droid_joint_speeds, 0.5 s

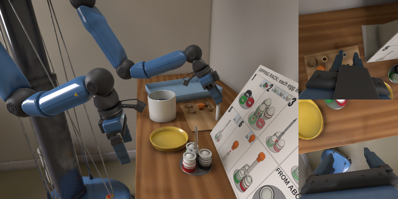R joints -22 18 94 5 -102 160, 533 -13 97, 13 14 -98, 69 -73 -1, 94. L joints 23 22 87 1 -79 -1, 627 449 117, 47 19 -86, 38 -93 1, 34. Torso joints 751. Base. Camera 934 -320 463, -63 67 -39, 75 66 -7

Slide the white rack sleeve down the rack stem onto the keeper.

[0.00, 0.00, 0.00, 0.00, 0.00, 0.00, 0.00, 0.02, 0.02, -0.04, -0.02, 0.01, 0.04, 0.64, 0.000, 0.000, 0.000, 0.000]
